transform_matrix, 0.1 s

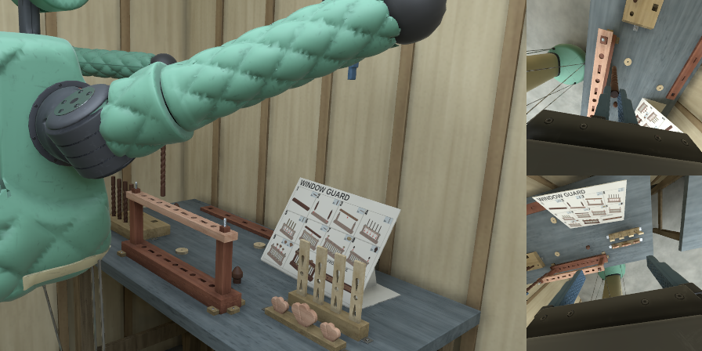R 707 -217 623, 0 0 -100, 0 -100 0, 110. L 553 311 396, 0 0 -100, 100 0 0, 14. Base. Camera -320 -1099 666, 66 72 -22, 74 -67 5
right matrix: 1.000 -0.001 -0.002 0.707 -0.001 -1.000 -0.003 -0.217 -0.002 0.003 -1.000 0.623; gripper: 0.110
left matrix: -0.004 1.000 0.001 0.553 1.000 0.004 0.004 0.311 0.004 0.001 -1.000 0.396; gripper: 0.014
base: 0.000 0.000 0.000

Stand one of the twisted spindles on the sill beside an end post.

right matrix: 1.000 -0.001 -0.001 0.707 -0.001 -1.000 -0.002 -0.216 -0.001 0.002 -1.000 0.623
left matrix: -0.004 1.000 -0.001 0.547 1.000 0.004 0.000 0.263 0.000 -0.001 -1.000 0.416; gripper: 0.000
base: 0.000 0.000 -0.001
